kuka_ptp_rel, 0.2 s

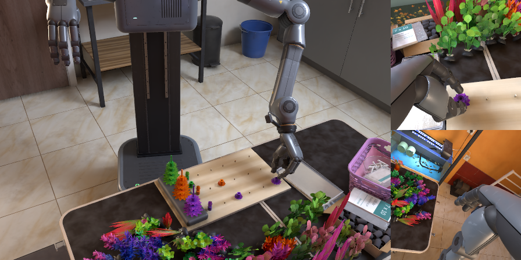R joints 68 98 -44 116 -91 74 -139, 500 -234 515, 0 0 -100, 100 0 0, 96, tips 17 -13 122, 29 106 123, 6 107 125, -18 107 121. L joints 19 72 -69 89 0 -19 134, 527 366 50, 15 -43 -89, -81 -57 13, 5, tips 17 -31 124, 25 -62 126, 6 -44 75, -13 -40 67. Torso joints 593. Camera 1417 -81 929, -79 14 -60, 15 99 3

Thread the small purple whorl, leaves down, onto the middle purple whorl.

R: PTP_REL {A1 -0.04, A2 0.19, A3 0.04, A4 0.12, A5 0.10, A6 -0.09, A7 0.00}
L: PTP_REL {A1 -0.40, A2 -2.03, A3 0.54, A4 -2.71, A5 -0.55, A6 0.90, A7 -0.46}
L: GRIP(5.6)
